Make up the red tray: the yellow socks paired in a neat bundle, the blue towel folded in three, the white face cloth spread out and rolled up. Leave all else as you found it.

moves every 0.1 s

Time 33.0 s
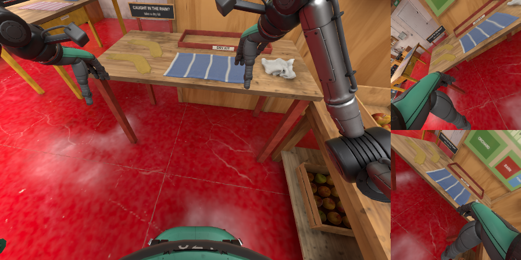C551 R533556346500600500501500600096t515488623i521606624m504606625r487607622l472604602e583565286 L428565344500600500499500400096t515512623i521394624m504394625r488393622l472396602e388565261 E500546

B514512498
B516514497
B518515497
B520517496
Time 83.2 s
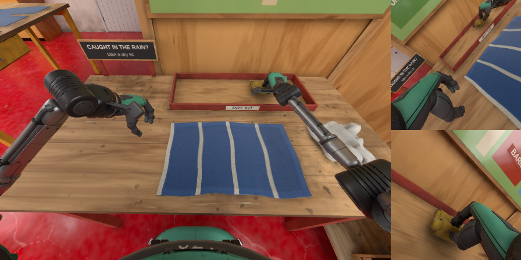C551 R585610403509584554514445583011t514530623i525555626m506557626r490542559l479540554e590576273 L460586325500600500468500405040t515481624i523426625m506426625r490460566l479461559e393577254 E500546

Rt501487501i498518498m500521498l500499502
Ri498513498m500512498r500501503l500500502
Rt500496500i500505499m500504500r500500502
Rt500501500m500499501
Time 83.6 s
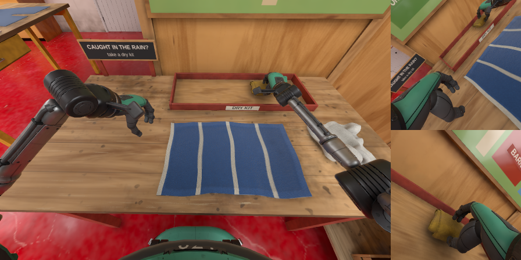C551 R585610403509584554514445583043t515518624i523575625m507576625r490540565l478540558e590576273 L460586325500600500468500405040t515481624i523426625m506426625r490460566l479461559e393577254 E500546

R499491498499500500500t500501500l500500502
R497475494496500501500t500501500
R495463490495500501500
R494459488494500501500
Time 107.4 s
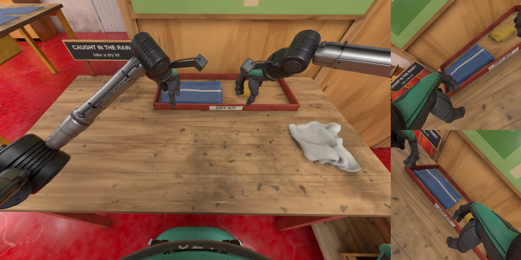C551 R542583352500600500473500596045t515517624i524577625m507577625r490540566l479539560e611525272 L482582353500600500498500400045t515483624i524423625m506423625r490460566l479461560e414569285 E500546

B498448499
B497444499
B497442499
B497440499
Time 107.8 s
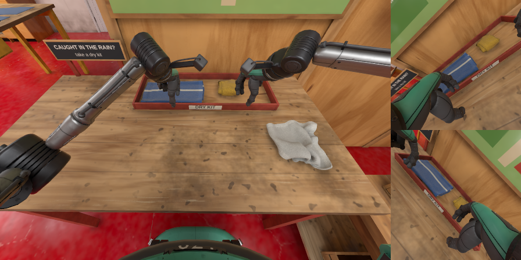C551 R542583352500600500473500596045t515517624i524577625m507577625r490540566l479539560e610525272 L481582353500600500498500400045t515483624i524423625m506423625r490460566l479461560e413569285 E500546

B497439499
B497438499
B497439499
B498441499
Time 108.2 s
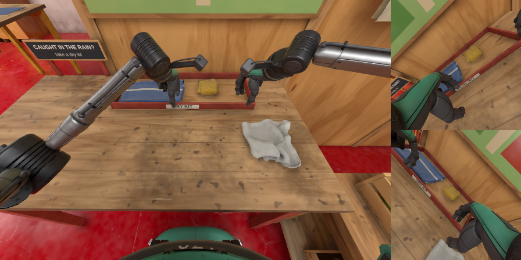C551 R542583352500600500473500596045t515517624i524577625m507577625r490540566l479539560e609525272 L481582353500600500498500400045t515483624i524423625m506423625r490460566l479461560e412569286 E500546

B498443499
B498446499
B497451499
B498456499
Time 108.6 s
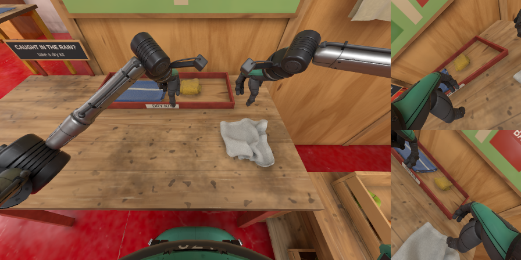C551 R542583352500600500473500596045t515517624i524577625m507577625r490540566l479539560e610525272 L481582353500600500498500400045t515483624i524423625m506423625r490460566l479461560e413569285 E500546

B498461499
B498467500
B498474500
B499481500
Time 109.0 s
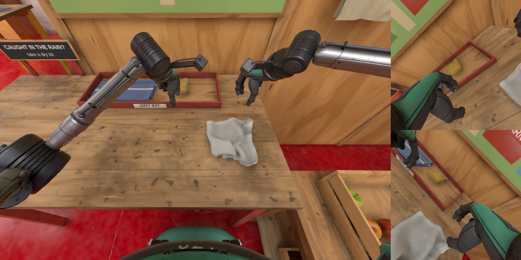C551 R542583352500600500473500596045t515517624i524577625m507577625r490540566l479539560e611525272 L481582353500600500498500400045t515483624i524423625m506423625r490460566l479461560e414569285 E500546

B500487499
hold
hold
hold
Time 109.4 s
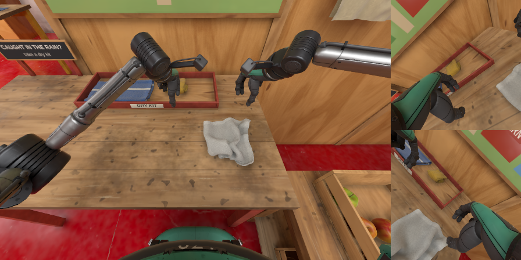C551 R542583352500600500473500596045t515517624i524577625m507577625r490540566l479539560e613525272 L481582353500600500498500400045t515483624i524423625m506423625r490460566l479461560e416569285 E500546

hold
hold
hold
hold
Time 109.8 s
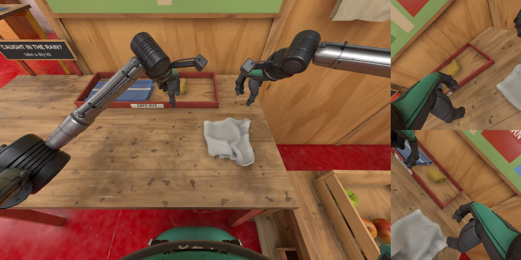C551 R542583352500600500473500596045t515517624i524577625m507577625r490540566l479539560e613525272 L481582353500600500498500400045t515483624i524423625m506423625r490460566l479461560e416569285 E500546

hold
hold
R502506501500495500500 L516505485
R505512502500491500500 L533510470500501500500
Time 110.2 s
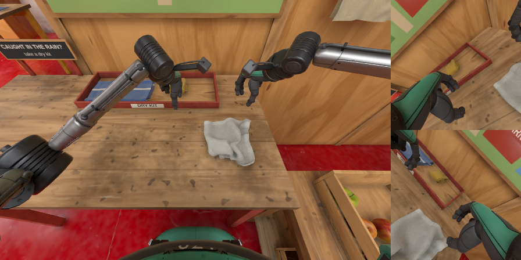C551 R543585352500600500469500595045t515517624i524577625m507577625r490540566l479539560e613525272 L486583350500600500497500400045t515483624i524423625m506423625r490460566l479461560e417570285 E500546

R508516502500488500500 L542512462
R508515502501488500500 L542511463
R507515502501488500500 L542513463
R506516502500488500500 L541513465
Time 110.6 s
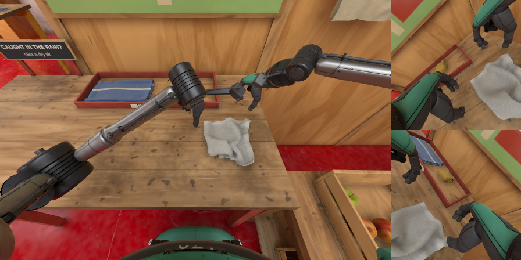C551 R545591353500600500453500588045t515517624i524577625m507577625r490540566l479539560e614528270 L503589334500600500497500400045t515483624i524423625m506423625r490460566l479461560e426575285 E500546

R506516502500487500500 L542514467e529506502
R506516501500486500500 L544515469500498500500e529498508
R506516500500485500500 L545516473500496500500e533497507
R506517499500485500500 L546518476500495500500e540502502
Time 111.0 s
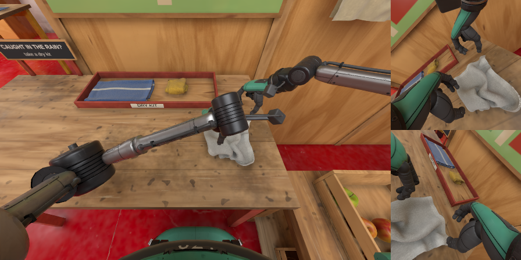C551 R548598353500600500436500577045t515517624i524577625m507577625r490540566l479539560e614530270 L521595322500600501501501400045t515483624i524423625m506423625r490460566l479461560e439576287 E500546

R506516499501484500500 L547519478500494500500e545505496
R506516499501483500500 L548520479500494500500e545499497
R506516499501482499500 L548519480500493500500e544488502
R505516498500483499500 L545518482500493499500e541481505
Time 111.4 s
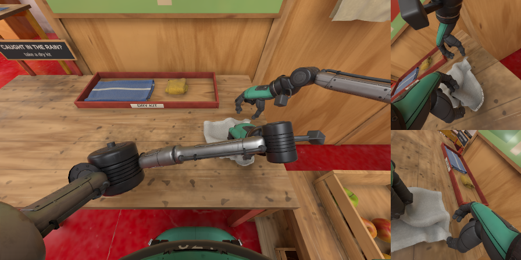C551 R550605353500600500419500559045t515517624i524577625m507577625r490540566l479539560e614534271 L540603313499600500510500401045t515483624i524423625m506423625r490460566l479461560e457575286 E500546

R503510498500489500500 L528511489500495499500e526486503
L510504496
hold
hold
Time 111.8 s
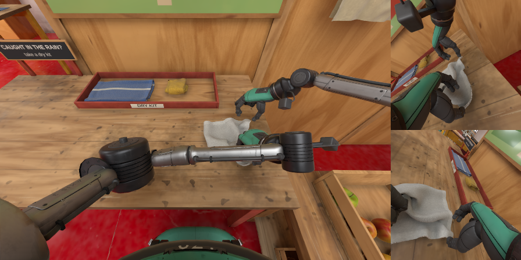C551 R550607352499600500416499554045t515517624i524577625m507577625r490540566l479539560e613536272 L545606311500600500513500401045t515483624i524423625m506423625r490460566l479461560e464572287 E500546

hold
hold
R501500500
L500499500
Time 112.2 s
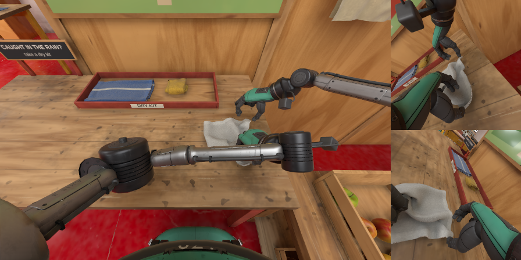C551 R551607352499600500416499554045t515517624i524577625m507577625r490540566l479539560e613536271 L545606311500600500513500401045t515483624i524423625m506423625r490460566l479461560e464572287 E500546

hold
hold
hold
R500517500 L500517500e498497503
R499533500 L500533501e496500502
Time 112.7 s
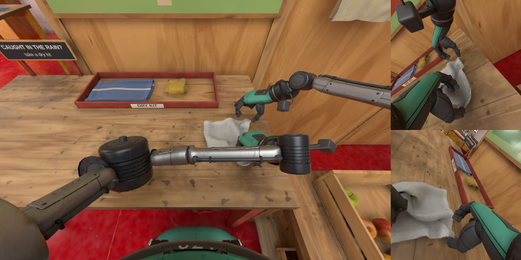C551 R551611352500600500416500554045t515517624i524577625m507577625r490540566l479539560e613537272 L545610312500600500513500401045t515483624i524423625m506423625r490460566l479461560e464571287 E500546

R499535500 L499535502e497504499
R499524500500500499500 L500524500
R500512500 L500512499
hold
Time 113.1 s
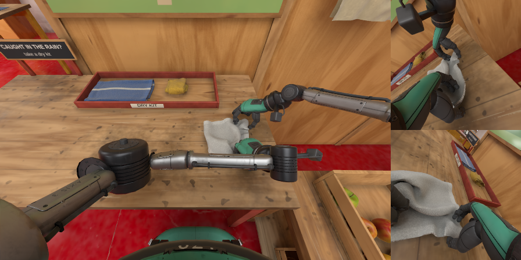C551 R550620352500600500416500554045t515517624i524577625m507577625r490540566l479539560e611541274 L546618312500600501513501401045t515483624i524423625m506423625r490460566l479461560e463573286 E500546

hold
R500501500t500504500i500497500m500497500 Lt500496500i500503500m500502501
Rt500507500i500495500m500495500 Lt500494500i500505500m500504501
Ri500495500m500495500 Lt500494500
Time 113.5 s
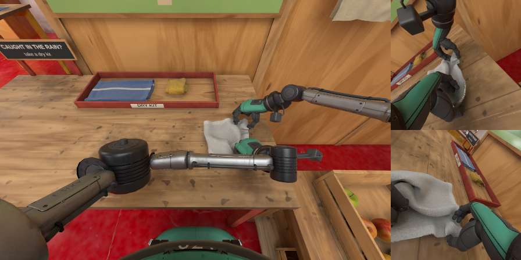C551 R550620352500600500416500554037t515522625i524574625m507574625r490540566l479539560e611541274 L546618312501600501513501401039t515479624i524425625m506425625r490460566l479461560e463573286 E500546

Rt500505500i500495500m500495500 Lt500496500i500505500m500505500
Rt500504500i500495500m500495500 Lt500496500i500505500m500505500
Rt500504500i500495500m500495500 Li500505500m500505500
Rt500504500i500494500m500495500 Lt500496500i500505500m500505500
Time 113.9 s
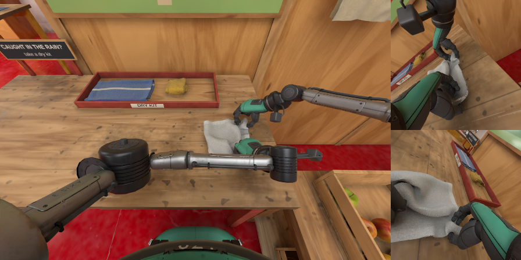C551 R550620352500600500416500554026t515527625i524568626m507568625r490540566l479539560e611541274 L545618312500600501513501401030t515474624i524430625m506430625r490460566l479461560e463573286 E500546

Rt500505500i500494500m500495500 Lt500496500i500505500m500504500
Rt500505500i500494500m500495500 Lt500496500i500505500m500504500
Rt500504500i500494500m500495500 Lt500496500i500505500m500504501
Rt500505500i500494500m500495500 Lt500496500i500506500m500504501
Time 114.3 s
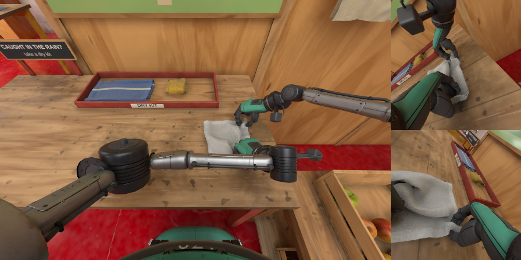C551 R550620352500600500416500554014t515532625i524561626m507561625r490540566l479539560e611541274 L546618312501600501513501401021t515470624i524434626m506435625r490460566l479461560e463573286 E500546

Rt500505500i500494500m500495500 Lt500496500i499506500m500504500
Rt500505500i500493500m500495500 Lt500496500i499506500m500505500
Rt500505500i500493500m500495500 Lt500495500i500507500m500505500
Rt500506500i500493499m500495500 Lt500495500i500507499m500505500
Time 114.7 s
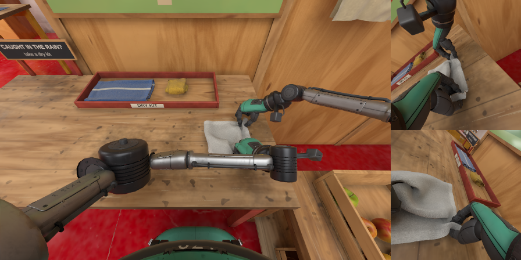C551 R550620352500600500416500554005t515536625i524555627m507556626r490540566l479539560e611541274 L546618312501600501513501401010t515465625i524440626m506440625r490460566l479461560e463573286 E500546

Rt500507499i500492498m500494500 Lt500495500i500507499m500505500
Rt500508499i499492498m500494499 Lt500495500i499507500m500505500
Rt500504499i499497499m499493499 Lt500494500m500505500
Rt501514496i497494498m499494497 Lt500492499i499508499m500506500
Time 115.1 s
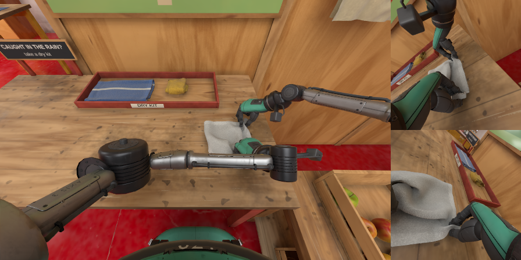C551 R550620352500600500416500554003t514535626i525551626m507553627r490540566l479539560e611541274 L546618312501600501513501401005t515464626i524445627m507443626r490460566l479461560e463573287 E500546

Rt503532487i495486494m498486492r500500497l500500498 Lt500493499i500503498m500506499
Rt506546476i494480490m498480487 Lt501486495i498509497m499506497r500500499
Rt507549472i493478488m498478486r500500497l501500497 Lt503469487i495517494m498513493r500500497l500500498
Rr500500497 Lt505456476i493524489m498520488
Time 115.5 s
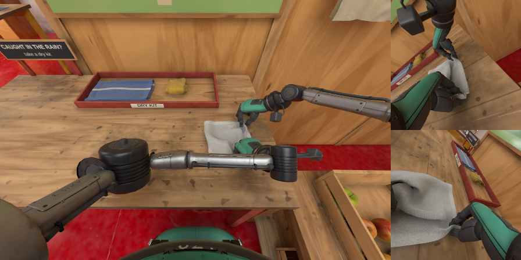C551 R550620352500600500416500554000t513538625i524550626m506553626r490540563l479539557e611541274 L546618312501600501513501401002t514462626i522447627m505445625r490460564l479461558e463573287 E500546

Rl501501497 Lt507454473i493526487m499521487r500500497l501500497
Rt508546473i493478489r500500497 Lr500500497
Rr500500497l500500498 Li493524488r500500497l501499498
Rl500500498 Lr500500497l500500498
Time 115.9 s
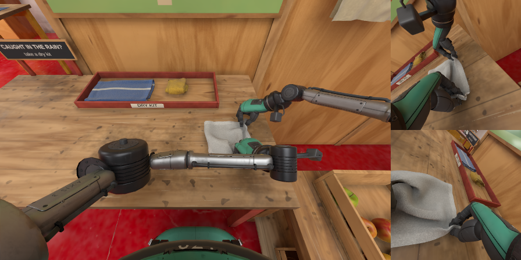C551 R550620352500600500416500554000t513538625i524550626m506553626r490540559l479540554e611541274 L546618312501600501513501401000t514461625i525448626m506446625r490460561l479460556e463573287 E500546

Rr500501497l500500498 Lr500500497l500500498
Rl500501498 Ll500500498
R498498500 L498500499t508455473r500499498l500499498
R490482500500498500500r500501499l500501499 L490484500499502501500r500499498l500499498e489490510
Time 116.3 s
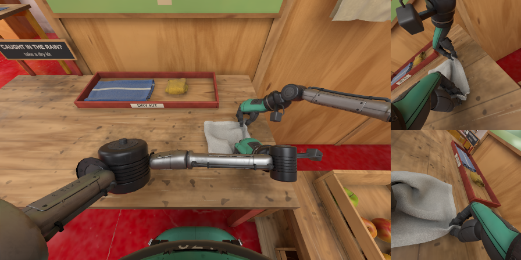C551 R550619352500600500416500554000t513538625i524550626m506553626r490541557l479541552e611540274 L545617312501600500513500401000t513461625i524448626m505446625r491460558l479460553e462573286 E500546

R480463500500497500500l500501499 L480465501499504501500l500499498e478473523
R473451501500496500500r499501499 L473452501500505500500r499499499e472459530
R470452500500496500500i493478488r499501499 L471451500500505500500l500499499e470460525
R467455500500495501500 L469454499499505500500r499499499e469471516
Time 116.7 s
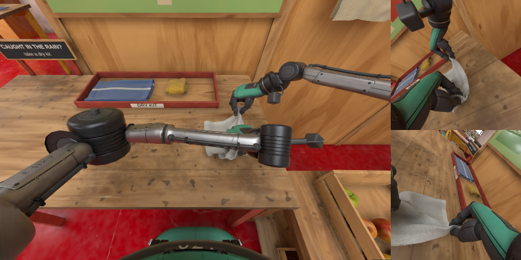C551 R539601352500600500413500549000t514538625i524550626m506553626r490542556l478542551e610535276 L535599312501600501506501400000t513461625i524448626m505446625r490459557l478458551e452560296 E500546

R465458500500495501500 L467458500499504500500r500498499e466472512
R460463500499495500500i492478489r500501500 L463462501500504501500e462463512
R457466501500495500500 L460464501500504501500e458458509
R454467501500495500500 L457466500499503501500e455458504
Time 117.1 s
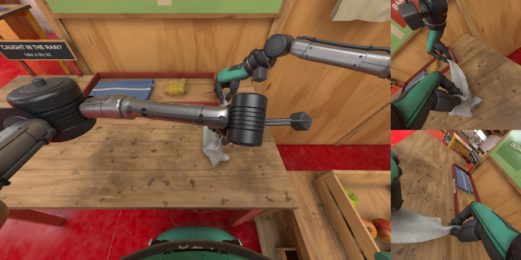C551 R523586353500600500409500542000t514538625i525550626m506553626r490543556l478542551e603529283 L519584312500600501500501400000t513461625i524448626m505446625r490457556l478458551e437546301 E500546

R454468501500495500500 L457467500499503500500e454467497
R454468501500495500500t507547473 L457467500499503500500e454478492
R454468501500494501500e469485518 L458467500499504500500e455484487
R455469501500494501500 L458468500499504501500
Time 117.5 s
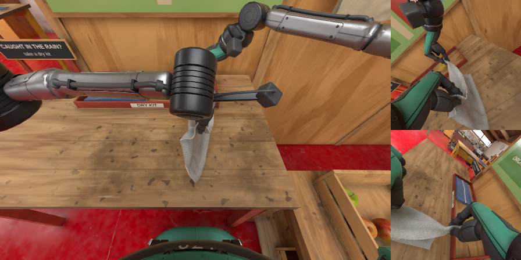C551 R504572354500600500406500535000t514538625i525550626m506553626r490543556l478542551e592523291 L502571312501600500496500400000t513461625i524448626m505446625r490457556l478458551e418536298 E500546

R455468501500495501500 L458467501500503501500
R454471500500495500500 L457471501500503501500
R453473501501496500500e459486513 L456473500499503500500
R451478501501497500500 L453478500497502500500
